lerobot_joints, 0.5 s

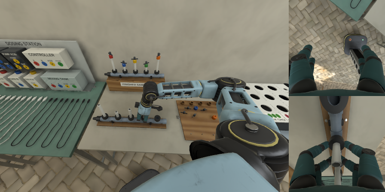R joints 64 63 -79 125 -108 75 95, 402 -175 873, 11 17 -98, -84 55 0, 30, tips 18 -24 131, 19 23 131, -19 6 126, -19 -6 126. L joints 120 95 -96 126 -77 111 -56, 328 376 1068, 0 0 -100, 0 -100 0, 112, tips 19 66 131, 19 -66 131, -19 -66 131, -19 66 131. Torso joints 688. Base. Head -29 47. Camera 122 -38 1388, 59 -34 -73, -49 -87 0
{"right_j1.pos": 63.9, "right_j2.pos": 62.9, "right_j3.pos": -79.0, "right_j4.pos": 125.1, "right_j5.pos": -107.7, "right_j6.pos": 74.7, "right_j7.pos": 95.1, "right_grip.pos": 27, "right_thumb_x.pos": 17.9, "right_thumb_y.pos": -23.5, "right_thumb_z.pos": 130.7, "right_index_x.pos": 18.6, "right_index_y.pos": 22.6, "right_index_z.pos": 130.6, "right_middle_x.pos": -18.6, "right_middle_y.pos": 6.2, "right_middle_z.pos": 126.1, "right_ring_x.pos": -18.6, "right_ring_y.pos": -6.5, "right_ring_z.pos": 126.0, "left_j1.pos": 120.1, "left_j2.pos": 94.7, "left_j3.pos": -96.0, "left_j4.pos": 126.4, "left_j5.pos": -77.2, "left_j6.pos": 110.5, "left_j7.pos": -55.7, "left_grip.pos": 100, "left_thumb_x.pos": 18.6, "left_thumb_y.pos": 66.1, "left_thumb_z.pos": 131.0, "left_index_x.pos": 18.6, "left_index_y.pos": -66.1, "left_index_z.pos": 131.1, "left_middle_x.pos": -18.6, "left_middle_y.pos": -66.1, "left_middle_z.pos": 131.0, "left_ring_x.pos": -18.6, "left_ring_y.pos": 66.1, "left_ring_z.pos": 131.0, "t1.pos": 688.0, "forward.pos": 0.0, "left.pos": 0.0, "turn_left.pos": 0.0, "pan.pos": -29.4, "tilt.pos": 46.9}

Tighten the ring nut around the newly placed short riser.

{"right_j1.pos": 63.8, "right_j2.pos": 62.2, "right_j3.pos": -79.6, "right_j4.pos": 126.8, "right_j5.pos": -114.0, "right_j6.pos": 77.0, "right_j7.pos": 124.8, "right_grip.pos": 13, "right_thumb_x.pos": 18.9, "right_thumb_y.pos": -10.5, "right_thumb_z.pos": 126.7, "right_index_x.pos": 18.6, "right_index_y.pos": 3.6, "right_index_z.pos": 124.6, "right_middle_x.pos": -18.6, "right_middle_y.pos": 4.2, "right_middle_z.pos": 125.1, "right_ring_x.pos": -18.6, "right_ring_y.pos": -4.5, "right_ring_z.pos": 125.0, "left_j1.pos": 120.0, "left_j2.pos": 94.6, "left_j3.pos": -96.0, "left_j4.pos": 126.5, "left_j5.pos": -77.2, "left_j6.pos": 110.5, "left_j7.pos": -55.7, "left_grip.pos": 100, "left_thumb_x.pos": 18.6, "left_thumb_y.pos": 66.1, "left_thumb_z.pos": 131.0, "left_index_x.pos": 18.6, "left_index_y.pos": -66.1, "left_index_z.pos": 131.1, "left_middle_x.pos": -18.6, "left_middle_y.pos": -66.1, "left_middle_z.pos": 131.0, "left_ring_x.pos": -18.6, "left_ring_y.pos": 66.1, "left_ring_z.pos": 131.0, "t1.pos": 688.1, "forward.pos": -0.1, "left.pos": -0.1, "turn_left.pos": 0.0, "pan.pos": -29.3, "tilt.pos": 46.9}
